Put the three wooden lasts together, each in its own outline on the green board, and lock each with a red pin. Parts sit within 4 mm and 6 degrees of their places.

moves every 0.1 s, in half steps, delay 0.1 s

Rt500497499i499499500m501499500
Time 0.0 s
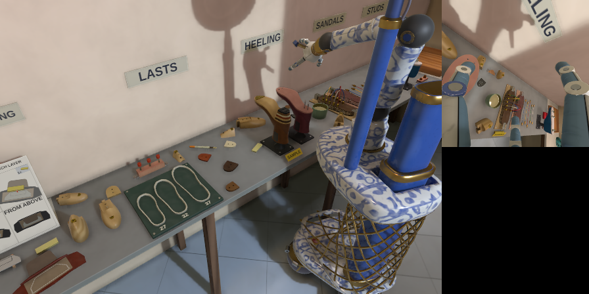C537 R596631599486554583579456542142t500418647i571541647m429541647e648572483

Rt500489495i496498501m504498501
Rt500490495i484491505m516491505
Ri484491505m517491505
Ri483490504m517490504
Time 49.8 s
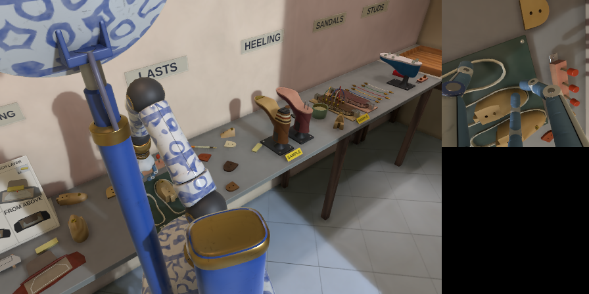C537 R411708477484598514517489598063t500415646i515508647m485509647e450586423

R449504492508432498500
R450504494508432498500
R452506493510432497500
R452506493511432498500
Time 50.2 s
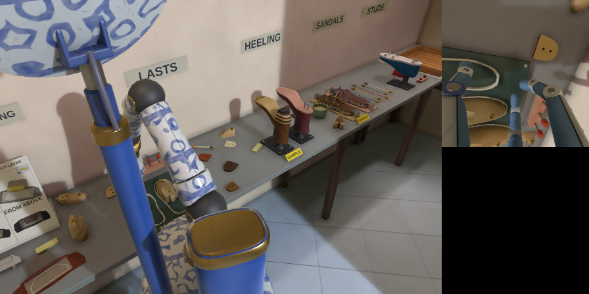C537 R399709476480598510466483592063t500415646i515508647m485509647e449590427

R454504492509432499500
R455504494511432498500
R455504494512432500500
R454504492513432502500
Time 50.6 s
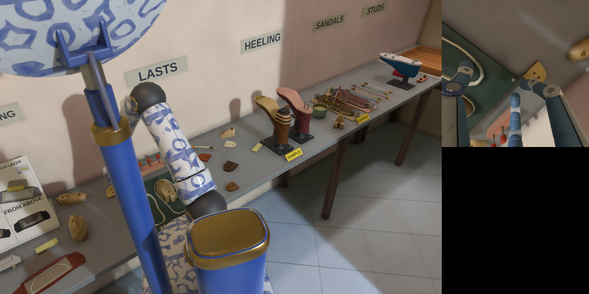C537 R389710474478597507424478561063t500415646i515508647m485509647e448594431

R454504492513432502500
R454506492513432502500
R455506494513432502500
R455504494514432504500
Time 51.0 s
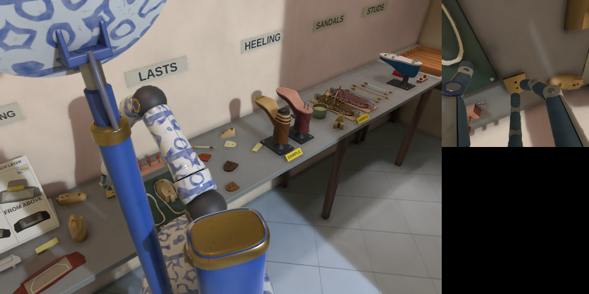C537 R379711473474597504404474513063t500415646i515508647m485509647e447599437

R454504492514432504500
R451506491515432503500
R452506493516434504500
R451506491516434507500
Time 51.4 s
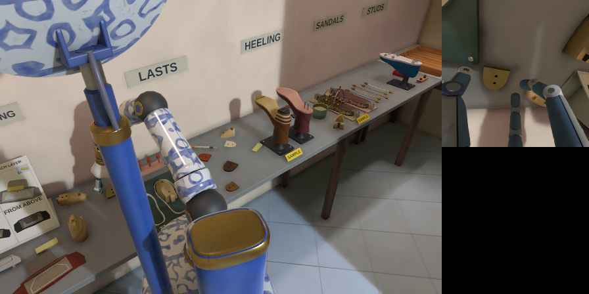C537 R368713471472596500412474461063t500415646i515508647m485509647e446606442

R449504492516434507500
R448506493517434506500
R444506491518434508500
R443506489518434508500
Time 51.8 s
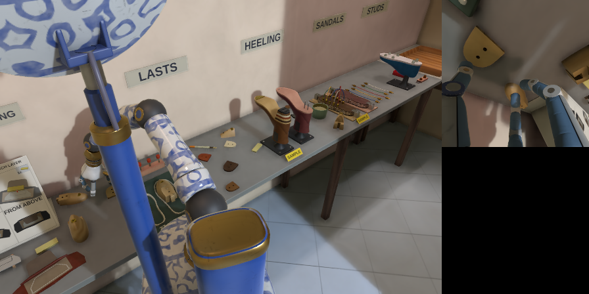C537 R357714470469595497444479420063t500415646i515508647m485509647e443615446

R441506490518436508500
R441508490518440508500
R444506491517446509500
R449504492514456508500
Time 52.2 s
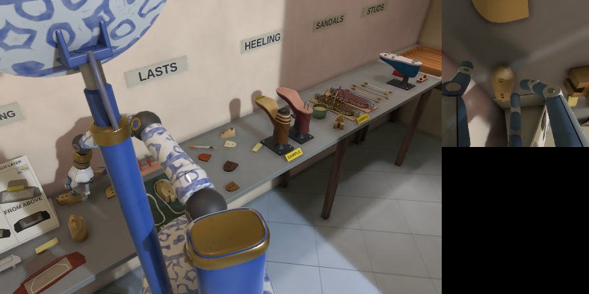C537 R344715467466594494489489401063t500415646i515508647m485509647e437626447

R454504492511464507500
R459504494509472504500
R470504496506482503500
R483502498504490502500
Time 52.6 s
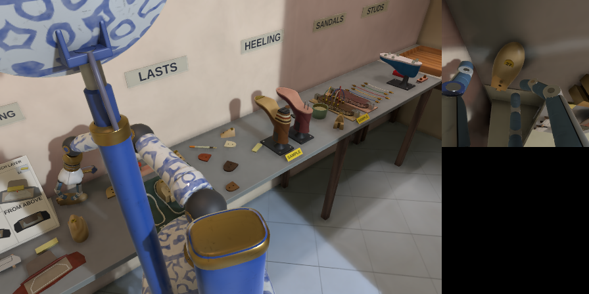C537 R334716466464593492518498402063t500415646i515508647m485509647e430636444

hold
hold
hold
R505506497
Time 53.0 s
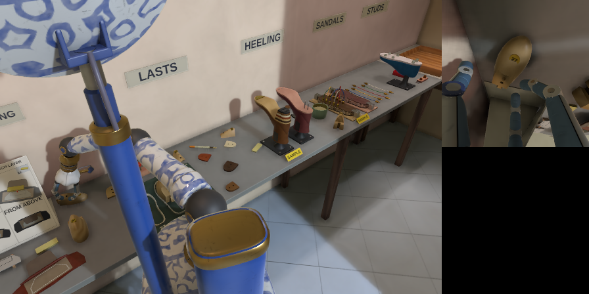C537 R332716466464593491523500403063t500415646i515508647m485509647e428638443

R509514492501500502500
R508522493501498502500
R503528498
R501528502
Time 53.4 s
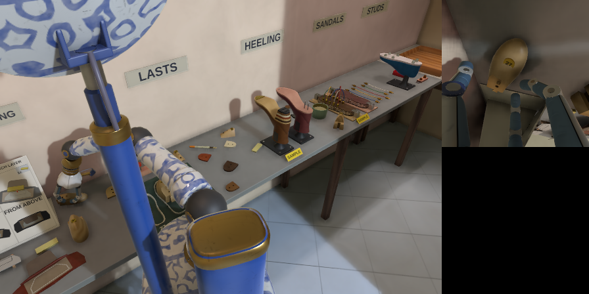C537 R333720465463593492523501403063t500415646i515508647m485509647e429637444

R500522500
R500516500
R500512500
hold
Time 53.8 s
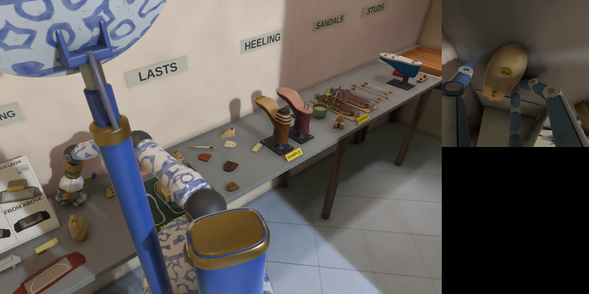C537 R333725465463593492523500403063t500415646i515508646m485509647e428641444

hold
Ri501501501
Ri502501501
Rt500509501i498499500m502499500
Rt500516501i496498500m504498500
Rt500516500
Rt500515500i496498500m504497500
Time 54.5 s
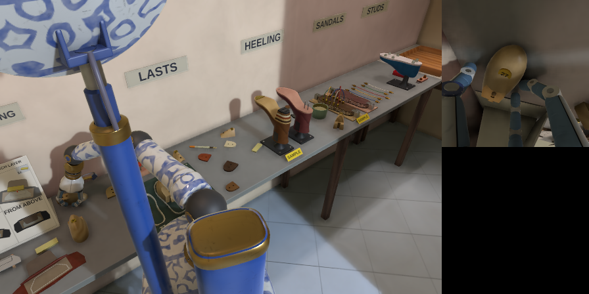C537 R333725465463593492523500403055t500424647i513508646m487508647e428641444

R500500500t500514500i496498500m504497500
Rt500512500i496498500m504497500
Rt500505500i496497500m505497500
Ri496496500m501500500
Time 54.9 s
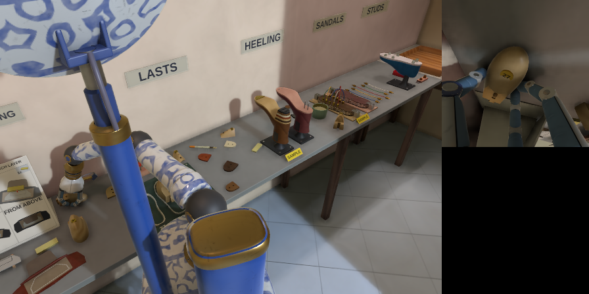C537 R333725465463593492523501403039t500439647i509507647m491505647e428641444

Ri495495499
Rt500515500i489491492m512493492
Rt500526498i479485482m523486483
Rt500535495i472480472m531482473
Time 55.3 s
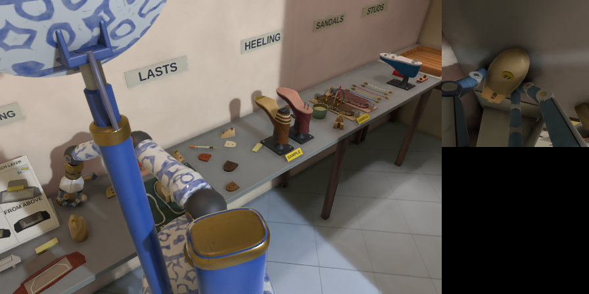C537 R333725465463593492523501403035t500440646i505506647m493504646e428641444

Ri473481474
Rt500534495m529482474
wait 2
R500494500
R500486500
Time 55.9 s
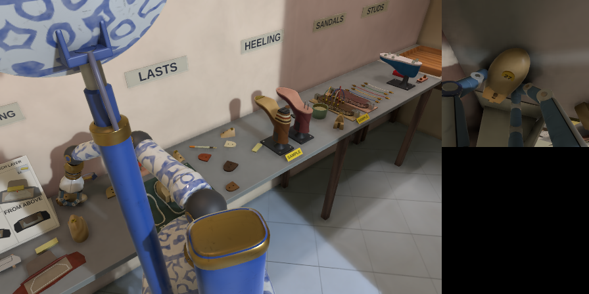C537 R333725465463593492523500403033t500442646i504507646m494505646e428641444

R500478500
R500478500
R500484500
hold
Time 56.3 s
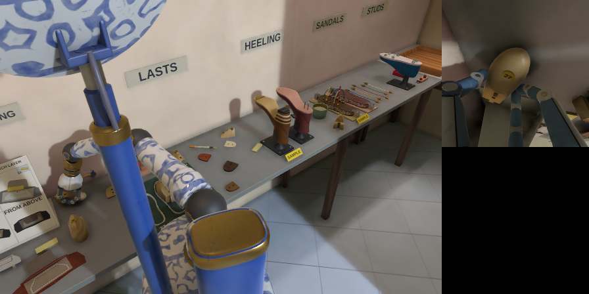C537 R333721465463593492523501403033t500442646i504507646m494505646e429639444

hold
hold
R503482501499502498500
R505466501496508498500
R519462501491522496500
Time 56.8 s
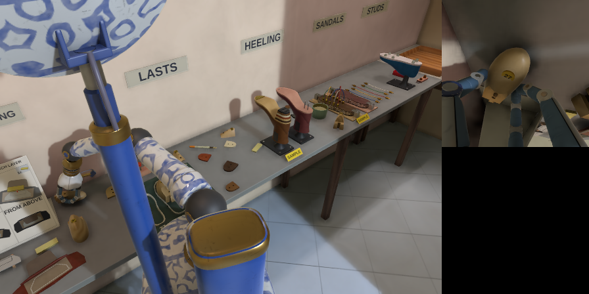C537 R333720465464593491523500403033t500442646i504507646m494505646e429638444

R534468499486534492500
R547476498480544489500
R555484498478552485500
R555488498477558484500
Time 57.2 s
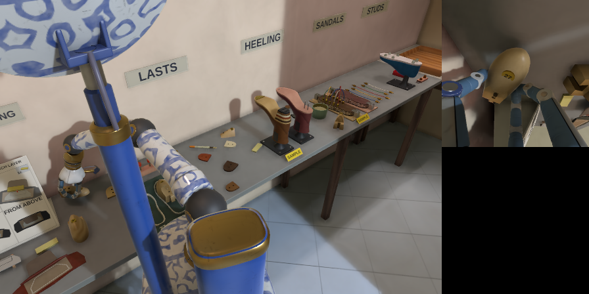C537 R340713464466594490499489401033t500442646i504507646m494505646e434629446

R553492499477562484500
R550494499478562483500
R549496497478562483500
R547496498480562482500
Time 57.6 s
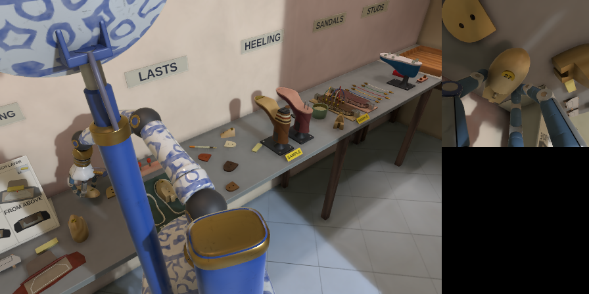C537 R351712464473595488453476415033t500442646i504507646m494505646e439620446

R547498501482562481500
R543498498482562481500
R541498499482562481500
R541498499484562480500
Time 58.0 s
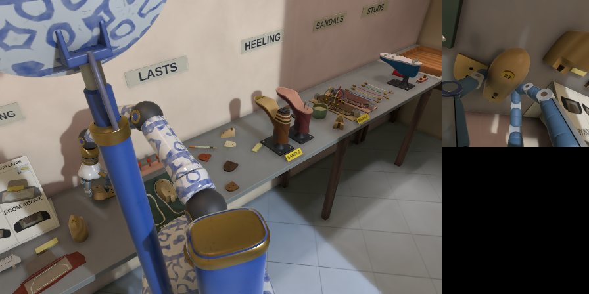C537 R362711463479597485417474451033t500442646i504507646m494505646e441614444

R541496499485562478500
R540498498487562477500
R538498499490564478500
R538498499490564478500
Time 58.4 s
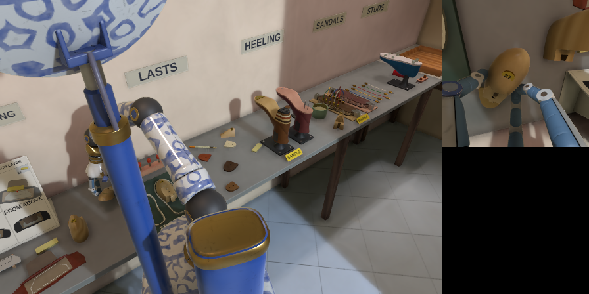C537 R371711463486597482401486498033t500442646i504507646m494505646e442610442

R539496500490562478500
R541498499491562477500
R540498498493564476500
R538498499493564476500
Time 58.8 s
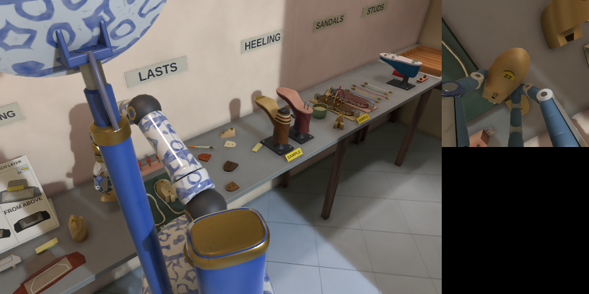C537 R380711463493598479411503545033t500442646i504507646m494505646e442606439

R538498499493562476500
R541498499495562475500
R541498499497562474500
R541498499499562475500
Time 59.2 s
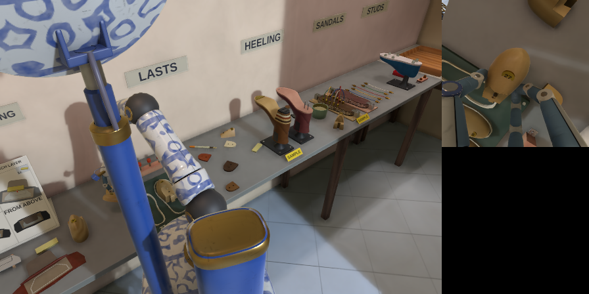C537 R389711462500597476444519581033t500442646i504507646m494505646e441603436

R541498499499564475500
R545498497501564474500
R546498499501562474500
R546498499503562473500
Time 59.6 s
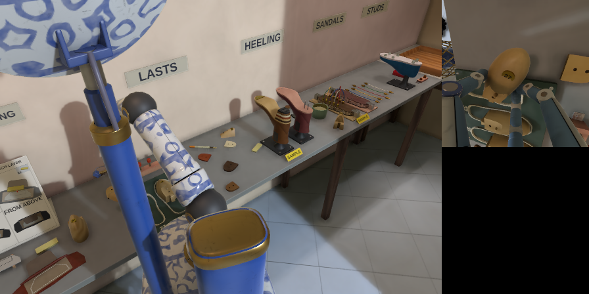C537 R398711462506596474492526596033t500442646i504507646m494505646e440601433

R547498498503562473500
R549500497503560473500
R552502498505558472500
R551504500506554474500
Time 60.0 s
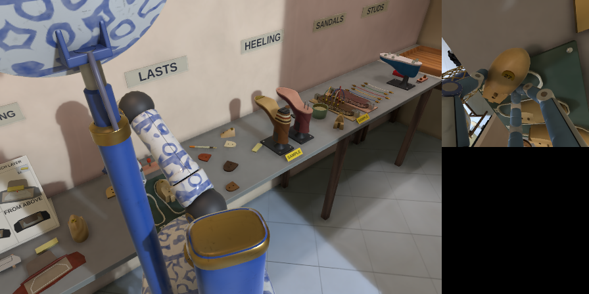C537 R409710461513595471542521588033t500442646i504507646m494505646e439599430

R547506498505548476500
R543510498507540480500
R537516500506532483500
R525518499505524488500
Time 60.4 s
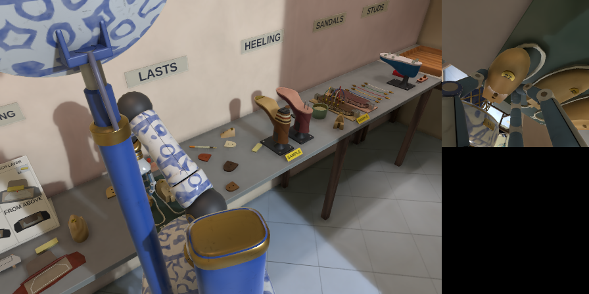C537 R420713461519593469576506565033t500442646i504507646m494505646e438599428

R513520499502518492500
R507512500501510495500
hold
hold
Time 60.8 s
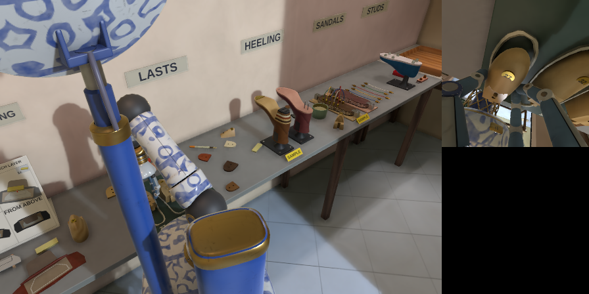C537 R423716461521593469583500556033t500442646i504507646m494505646e436601429

hold
R498510501
R498522504501502502500
R498526504
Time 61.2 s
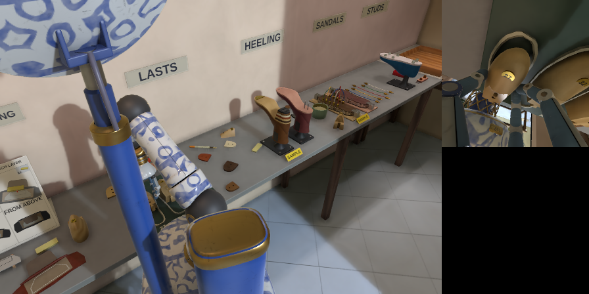C537 R423718461521593469583500556033t500442646i504507646m494505646e436601429

R498524501
R500520500
R500514500
hold
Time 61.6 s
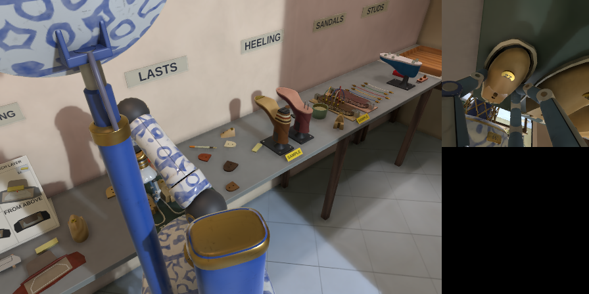C537 R422722461520593469583501555033t500442646i504507646m494505646e435605431

R500506500
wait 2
Rt500486499i507500500m497501498
Rt500482497i509501501m493503500
Rt500478495i510501501m492504500
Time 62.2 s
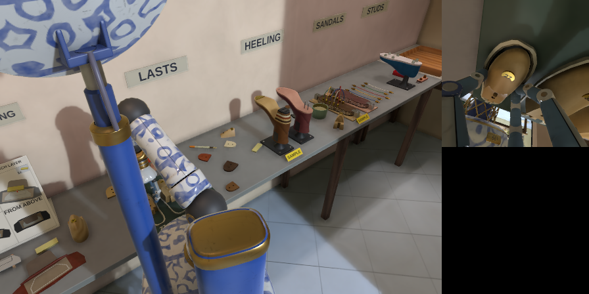C537 R422722461520593469583501555033t500441646i503506645m493504646e435605432

Rt500485496i512503503
Rt500498501i515502505m497503501
Rt500506503i518501506
Rt500508503i520500506
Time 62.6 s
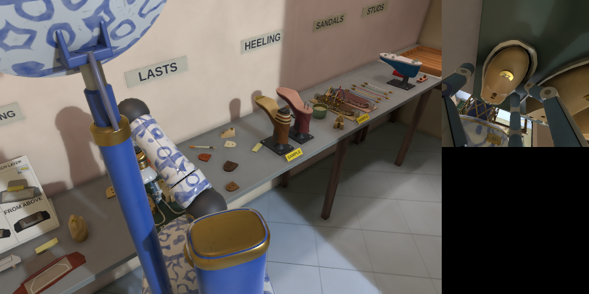C537 R422723461520593469583501555054t500420642i506506643m486508646e435605432

Ri520500506
Ri520500506
Ri519502506
hold
Ri518504506
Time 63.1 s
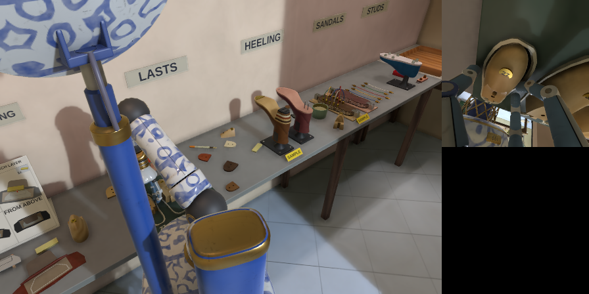C537 R423722461520593469583500555050t500428645i509504643m486509647e435605431

R498502501i517505506
R499488503i517506506
R501470502500498500500i516507506
R496458498498486504500i514510505
R488456491494470510500t500501501i500505501
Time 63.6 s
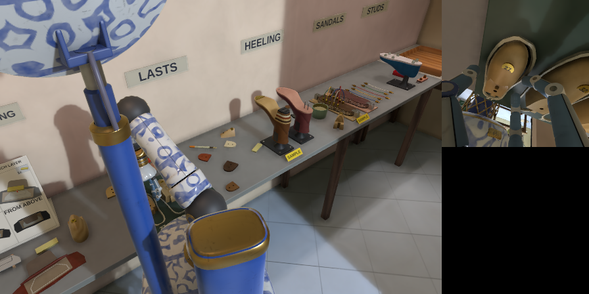C537 R422718461520593469582501557061t500428645i524510649m486509647e436603430

R478466483493456516500t500503501i492499498
R469476474493446520500t500503501i489496497
R464482474491440521500i492496497
R464488474491438521500t500502500
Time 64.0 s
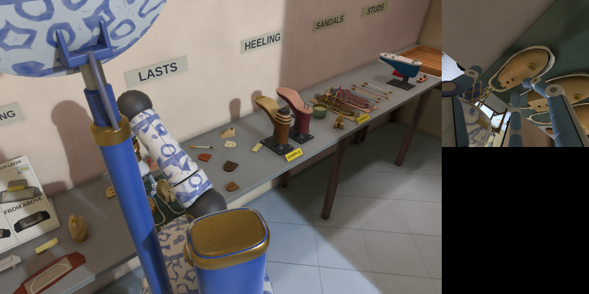C537 R417711457519594472557513581056t500430646i518511648m486509647e439597427

R467492475491436521500i498499499
R470492476491436521500t500501500
R469494479491436521500
R471496478493436520500
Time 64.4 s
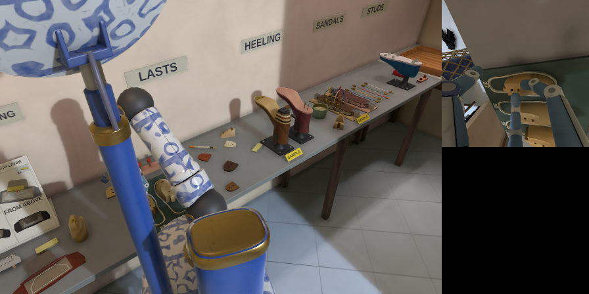C537 R410709452516595475509524597053t500432646i516509647m486509647e441594426

R471496478494436517500
R472496479494436517500
R473498481492436518500
R475498480494434517500
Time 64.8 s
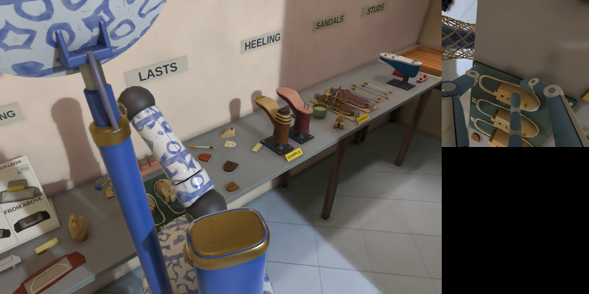C537 R403709448515597478459526587053t500432646i516509647m486509647e442593425

R475496480494434517500
R475496480496436516500
R476498482496436516500
R475498480496434516500
